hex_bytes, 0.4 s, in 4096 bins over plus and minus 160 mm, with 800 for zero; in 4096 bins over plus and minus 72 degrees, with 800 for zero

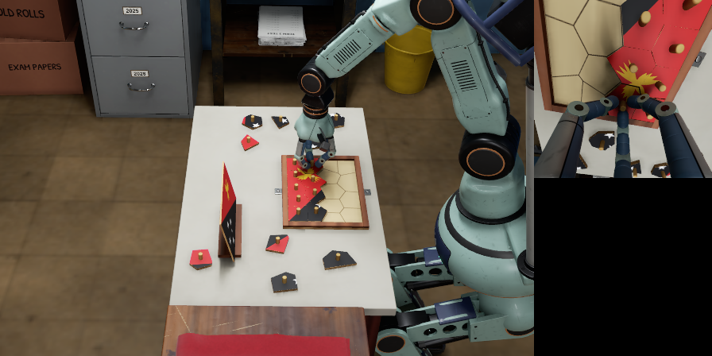R 127 1152 1387, 0 100 0, -95 0 30, 15, tips 0 -15 146, 14 8 146, -14 8 146. Base. Camera 1178, 1 66 75, 100 -1 0

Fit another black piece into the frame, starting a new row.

7D68226E8800800800E13800800800800800800800800800800800800
